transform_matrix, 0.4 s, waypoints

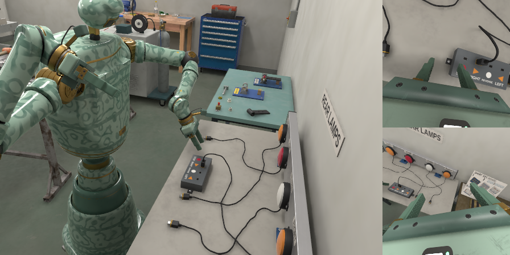R 336 -375 515, 86 12 -50, 36 -83 42, 110. L 472 127 85, 52 1 -85, 5 -100 2, 56. Base. Camera 670 -962 792, -19 85 -49, 97 25 6
right matrix: 0.363 0.363 0.858 0.336 0.545 -0.830 0.121 -0.375 0.756 0.424 -0.499 0.515; gripper: 0.110
left matrix: 0.851 0.054 0.522 0.472 0.057 -0.998 0.009 0.127 0.522 0.022 -0.853 0.085; gripper: 0.056
base: 0.000 0.000 0.000

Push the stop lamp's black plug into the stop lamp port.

right matrix: 0.364 0.363 0.858 0.337 0.545 -0.830 0.120 -0.375 0.755 0.424 -0.500 0.515
left matrix: 0.988 0.123 0.095 0.481 0.125 -0.992 -0.019 0.206 0.092 0.031 -0.995 0.077
